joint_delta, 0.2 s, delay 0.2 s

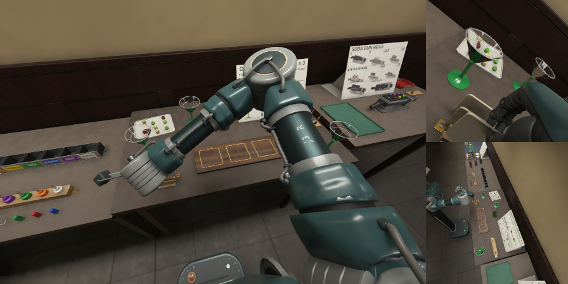R joints 102 8 -112 121 48 -88 121, 442 100 958, 15 0 -99, 99 -1 15, 0, tips 15 40 124, 24 55 125, 6 54 125, -10 43 56, -22 42 51. Torso joints 698. Base. Head -13 49. Camera 129 -18 1416, 63 -14 -76, -22 -98 0

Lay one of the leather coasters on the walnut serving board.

R539645437616408518500500t502517494i498492497m499492496r500500500l500500500 T498 B500500500 E500500
